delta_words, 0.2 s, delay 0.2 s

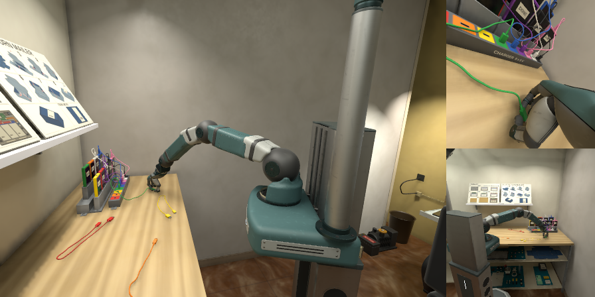R -378 505 1164, 3 100 4, -78 0 62, 6, tips 17 32 106, 18 62 107, 6 44 65. Base. Camera 501, 1 20 98, 100 -3 0

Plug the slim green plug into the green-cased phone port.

R right 1 up 6 away 1 tipaway 0 open 1t500500500i500501500m500500505 B500500500
